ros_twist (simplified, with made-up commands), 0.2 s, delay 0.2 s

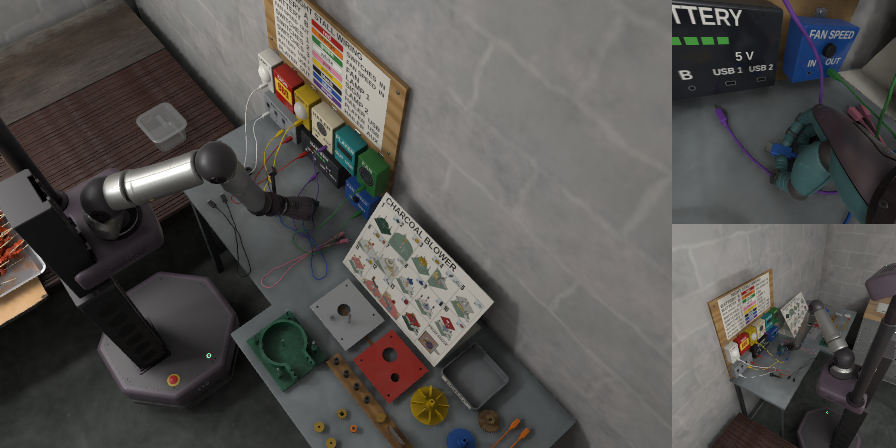R 585 -151 -3, 34 31 -89, 74 -67 5, 5, tips 19 31 106, 19 58 108, 6 43 73, -10 40 65, -21 39 58. Base. Camera 27 -1000 1634, 32 39 -87, 79 -61 1

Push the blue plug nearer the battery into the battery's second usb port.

twist: {linear: {x: 0.020, y: 0.002, z: 0.037}, angular: {x: 0.06, y: -0.03, z: -0.42}}
gripper: {position: 0.000}
thumb: {thumb_x: -0.001, thumb_y: -0.031, thumb_z: 0.015}
index: {index_x: -0.001, index_y: 0.023, index_z: 0.019}
middle: {middle_x: 0.000, middle_y: 0.000, middle_z: -0.006}
ring: {ring_x: 0.000, ring_y: 0.000, ring_z: -0.006}
little: {little_x: 0.000, little_y: 0.000, little_z: 0.000}
cmd_vel: {linear: {x: 0.000, y: 0.000}, angular: {z: 0.00}}
